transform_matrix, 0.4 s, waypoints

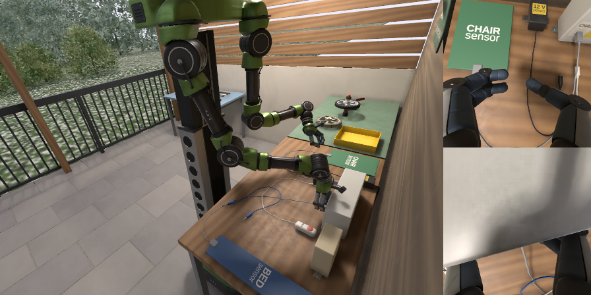R 523 35 845, 15 -18 -97, -13 -98 16, 17, tips 0 -16 127, 12 18 131, -12 18 131. L 390 418 927, 59 -1 -81, -2 -100 0, 26, tips 0 22 129, 12 -21 131, -12 -21 130. Base. Camera 634 -726 1574, -57 65 -50, 78 61 -9
right matrix: 0.981 -0.130 0.146 0.523 -0.103 -0.979 -0.175 0.035 0.165 0.157 -0.974 0.845; gripper: 0.017; thumb: 0.000 -0.016 0.127; index: 0.012 0.018 0.131; middle: -0.012 0.018 0.131
left matrix: 0.806 -0.021 0.592 0.390 -0.017 -1.000 -0.012 0.418 0.592 0.000 -0.806 0.927; gripper: 0.026; thumb: 0.000 0.022 0.129; index: 0.012 -0.021 0.131; middle: -0.012 -0.021 0.130
base: 0.000 0.000 0.000

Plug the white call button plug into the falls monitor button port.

right matrix: 0.955 -0.120 0.271 0.500 -0.086 -0.987 -0.134 0.058 0.284 0.105 -0.953 0.876; gripper: 0.026; thumb: 0.000 -0.022 0.129; index: 0.012 0.021 0.131; middle: -0.012 0.022 0.131
left index: 0.012 -0.022 0.130; middle: -0.012 -0.022 0.130
